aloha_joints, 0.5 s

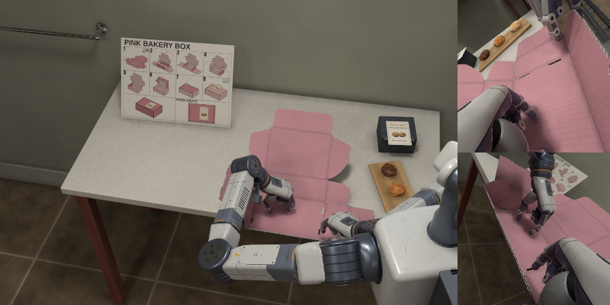R joints 63 1 -100 121 11 -95 92, 339 161 44, 18 18 -97, 88 41 23, 33, tips 15 14 124, 15 80 126, 6 44 74, -10 40 66, -21 39 59. L joints 39 55 -39 92 97 -82 -69, 494 286 18, 1 2 -100, 2 100 2, 29, tips 15 -16 124, 15 -76 125, 6 -44 74, -10 -40 66, -21 -39 60. Torso joints 642. Camera -699 514 1540, 69 -5 -72, -12 -99 -5
[0.675, 0.960, -0.684, 1.608, 1.689, -1.425, -1.205, 0.30, 0.015, -0.016, 0.124, 0.015, -0.076, 0.125, 0.006, -0.044, 0.074, -0.010, -0.040, 0.066, -0.021, -0.039, 0.060, 1.095, 0.018, -1.741, 2.116, 0.186, -1.651, 1.614, 0.35, 0.015, 0.014, 0.124, 0.015, 0.080, 0.126, 0.006, 0.044, 0.074, -0.010, 0.040, 0.066, -0.021, 0.039, 0.059, 0.642]

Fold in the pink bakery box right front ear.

[0.673, 0.952, -0.702, 1.597, 1.660, -1.423, -1.205, 0.34, 0.015, -0.016, 0.124, 0.015, -0.085, 0.126, 0.006, -0.044, 0.074, -0.010, -0.040, 0.066, -0.021, -0.039, 0.060, 1.207, 0.149, -1.637, 2.079, 0.392, -1.331, 1.426, 0.35, 0.015, 0.014, 0.124, 0.015, 0.080, 0.126, 0.007, 0.044, 0.075, -0.010, 0.040, 0.067, -0.021, 0.039, 0.059, 0.641]
